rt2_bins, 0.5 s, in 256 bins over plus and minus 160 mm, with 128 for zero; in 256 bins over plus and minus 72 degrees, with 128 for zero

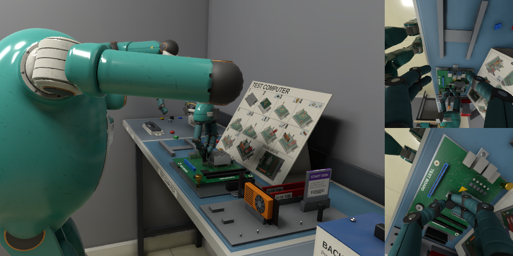R 423 -76 927, 0 -1 -100, 83 56 0, 7, tips 0 -13 145, 12 13 146, -12 11 146. L 407 166 1013, 0 -38 -93, 100 0 0, 68, tips 0 43 145, 12 -42 147, -12 -42 147. Base. Camera 45 -966 1223, 35 91 -23, 94 -35 2

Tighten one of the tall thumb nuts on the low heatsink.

0 128 130 128 129 128 24 255 128 128 128 128 128 128 128 128 128 128 128 128 128 128 128 117 128 128 128 128 128 128 128 128 128 128 128 128
